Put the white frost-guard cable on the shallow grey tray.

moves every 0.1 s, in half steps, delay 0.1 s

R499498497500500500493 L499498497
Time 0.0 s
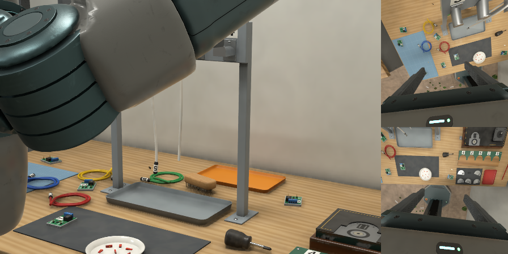C512 R498516483500600500578500438128e558464425 L421521580500600500578500438128e347446538

R494502513505500496500
R488510537511502490484
R480520573520502484500
R472526601526502478488 L499498497
R466530621530502474500e440482583
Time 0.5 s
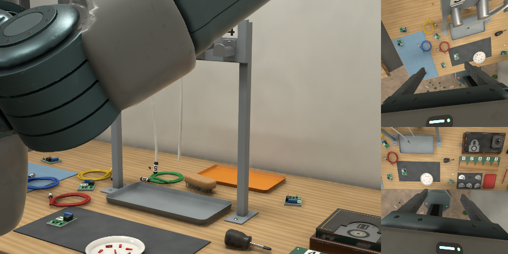C512 R496519490506600506578499437096e556463429 L421521580500600500578500438128e347446538

R464532629534504472488
R464532629535504470500
R464530629535502470487
R464530629535502470500
R465530630537502471488
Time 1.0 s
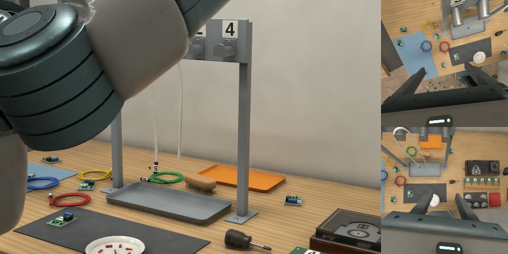C512 R490525515524594525576498435071e542460447 L421521580500600500578500438128e347446538

R464530629537502471500
R464530629537502471488e402510585
R463528626537502471500
R463528626537502471488
R465528627535502470500
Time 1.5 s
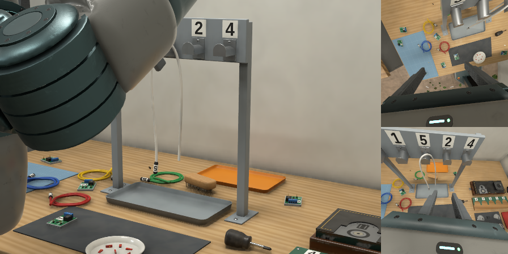C512 R482532542543578546574498433047e522461465 L421521580500600500578500438128e347446538

R465528627535502470493
R468526615533502474500
R472520593528502478500
R481512564521500485500
R490504531513500491500
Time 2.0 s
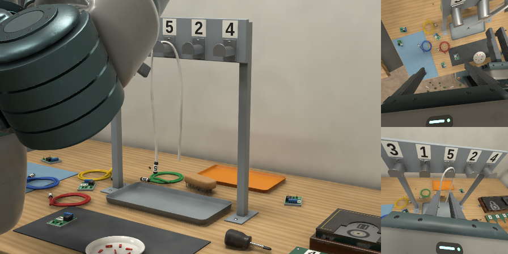C512 R475538568558556560572499431028e500469480 L421521580500600500578500438128e347446538

hold
hold
hold
hold
hold
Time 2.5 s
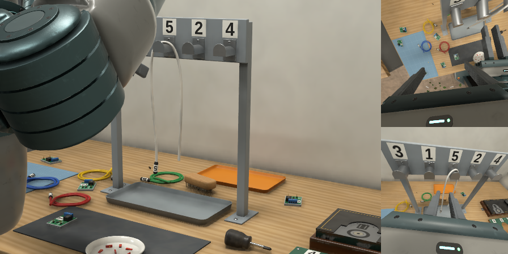C512 R474539572560550563572500431028e496471483 L421521580500600500578500438128e347446538

hold
R500496496
hold
hold
hold
R508500505
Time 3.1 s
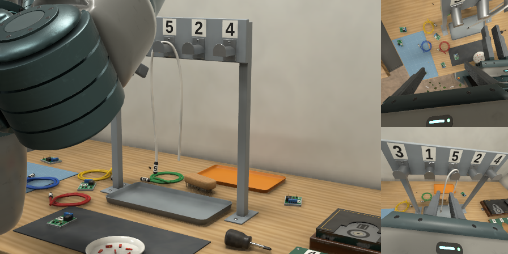C512 R474539572560550563572500431028e496471482 L421521580500600500578500438128e347446538

R518504516
R530510528
R536514537
R535512534
R530508528
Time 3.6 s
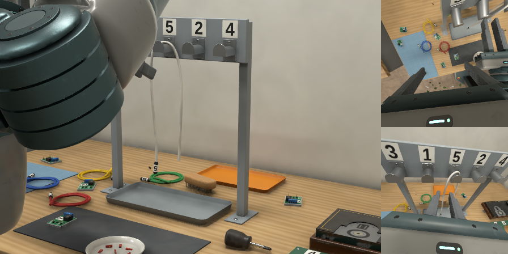C512 R477540576560550563572500431028e497474483 L421521580500600500578500438128e347446538

R518504516
hold
hold
R500498496500500500472
hold
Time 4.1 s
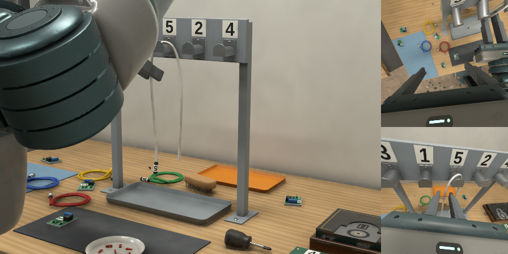C512 R481542581560550563572500431024e498476484 L421521580500600500578500438128e347446538

hold
hold
hold
hold
R497488486
R494480472
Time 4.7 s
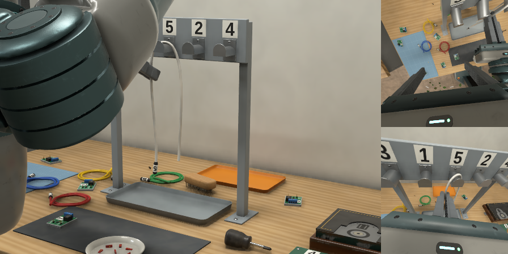C512 R481542581560550563572500431005e498476484 L421521580500600500578500438128e347446538

R494470454
R496464439
R503464431
R512468429
R518476438
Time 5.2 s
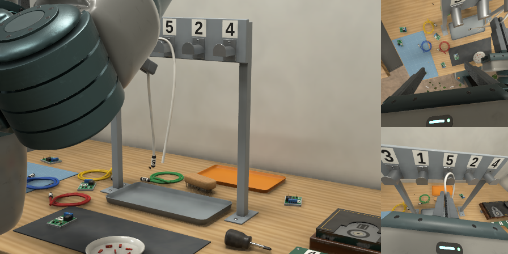C512 R480537572559550563573500431005e502470480 L421521580500600500578500438128e347446538

R519484451
R513492468
hold
hold
hold
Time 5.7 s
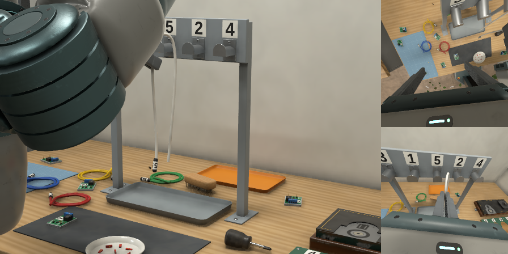C512 R483534563559550563572500431005e507465476 L421521580500600500578500438128e347446538

hold
hold
hold
hold
hold
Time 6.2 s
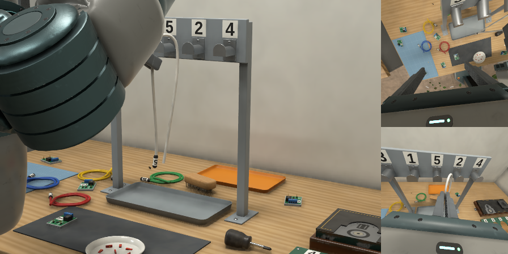C512 R483534563560550563572500431005e506465476 L421521580500600500578500438128e347446538

hold
hold
hold
hold
hold
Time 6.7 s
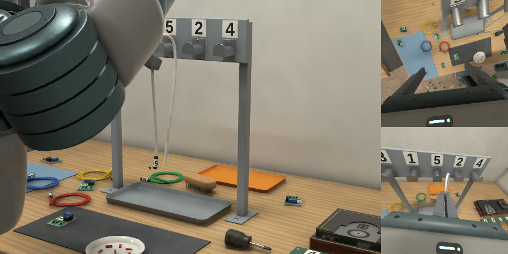C512 R483534563560550563572500431005e506465476 L421521580500600500578500438128e347446538

hold
hold
hold
hold
hold
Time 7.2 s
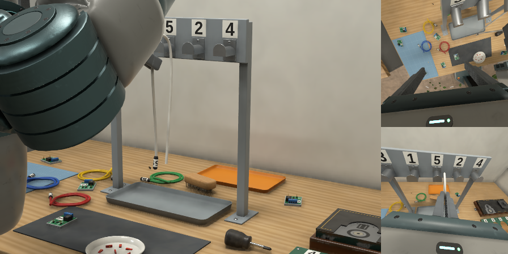C512 R483534563560550563572500431005e506465476 L421521580500600500578500438128e347446538

hold
hold
hold
hold
hold
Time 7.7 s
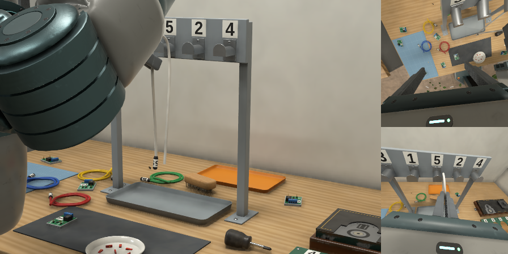C512 R483534563560550563572500431005e506465476 L421521580500600500578500438128e347446538

hold
hold
hold
hold
hold
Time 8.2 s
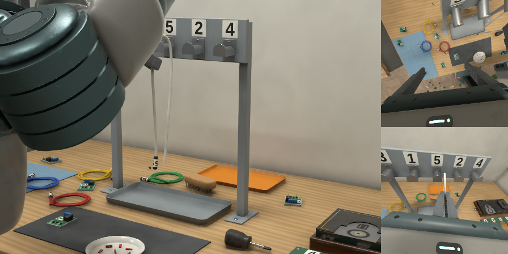C512 R483534563560550563572500431005e506465476 L421521580500600500578500438128e347446538

hold
hold
hold
hold
hold
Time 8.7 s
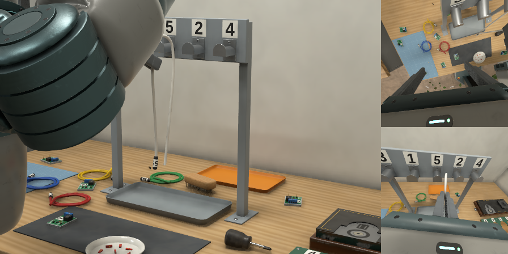C512 R483534563560550563572500431005e506465476 L421521580500600500578500438128e347446538

hold
hold
hold
hold
hold
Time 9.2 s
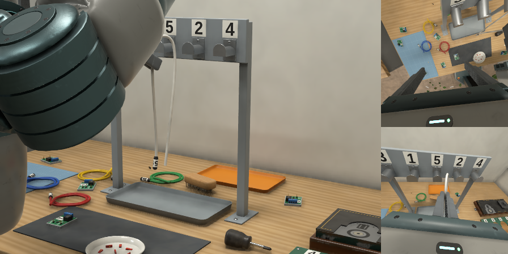C512 R483534563560550563572500431005e506465476 L421521580500600500578500438128e347446538

R503520499
R503544502
R499572513
R489580529502498501500
R467568548504496505500
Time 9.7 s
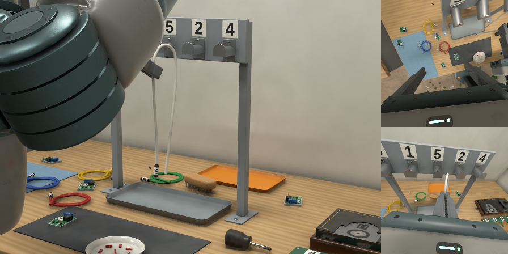C512 R483540564560550563572500431005e506469478 L421521580500600500578500438128e347446538

R444546566506494506500
R430534577508492510500
R430534581510490511500
R443544580510486514500
R461558577510486514500
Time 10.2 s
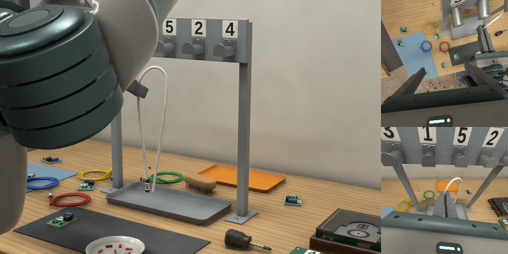C512 R473552578555551566574506433005e497481486 L421521580500600500578500438128e347446538

R489570569511494516500e511606524
R518580558512506522500e518612521
R540580545512518526500e517610518
R550576529511528528500
R550568510510530532500
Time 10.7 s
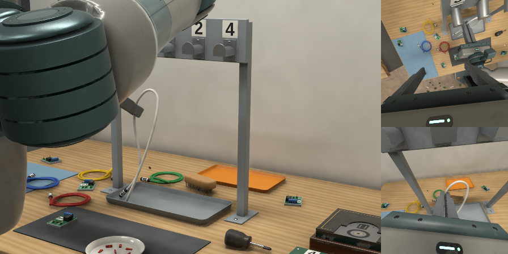C512 R471566592548552570573520434005e497499491 L421521580500600500578500438128e347446538

R548560492513528536500
R549554479513524539500
R551550468514522542500
R551548464513520544500
R548544462513520544500e578530471
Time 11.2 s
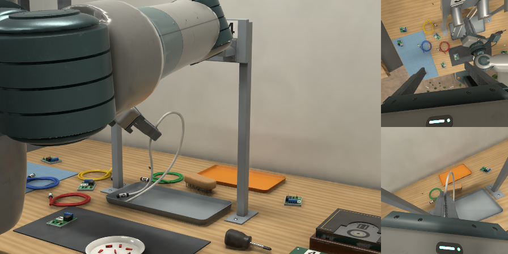C512 R481580592547559565551542425005e506511490 L421521580500600500578500438128e347446538

R545546460512518545500e581528466
R540546459510518544500e578536462
R539546456509518546500
R537548457507516545500
R535550456506516546500
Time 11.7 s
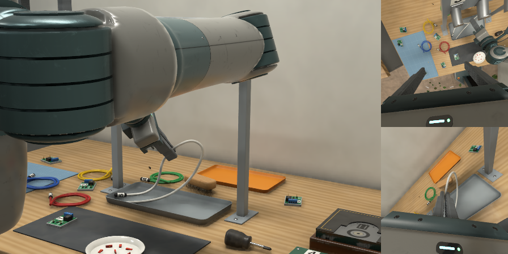C512 R491590584536568565523561424005e523518482 L421521580500600500578500438128e347446538

R528552459506514546500
R521554459503514547500
R515556457501512548500
R510560461501512548500
R506564464499510547500
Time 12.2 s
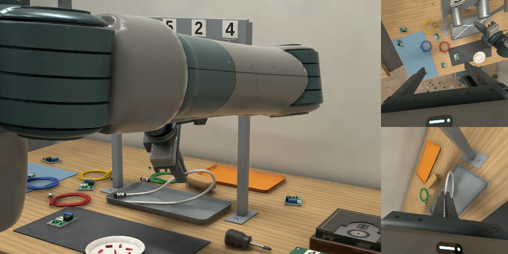C512 R497601576518575564493566425005e539530470 L421521580500600500578500438128e347446538

R503558473499508539500
R500546481498504529500
R496526491
R499512494500502507500
hold
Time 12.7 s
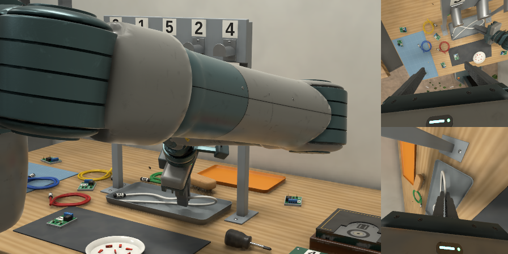C512 R497613571501578562472560425005e545541462 L421521580500600500578500438128e346446538

R499498497
hold
hold
R499498497500500500513
hold
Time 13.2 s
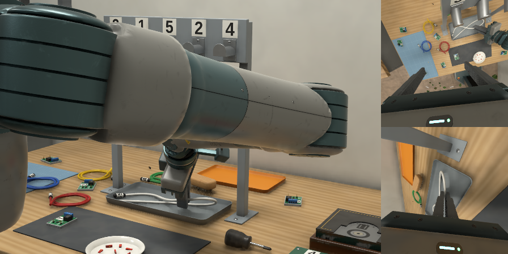C512 R497613571501578562471560425005e545541461 L421521580500600500578500438128e346446538

hold
hold
R501490491
R502476482
R500458467500500500512
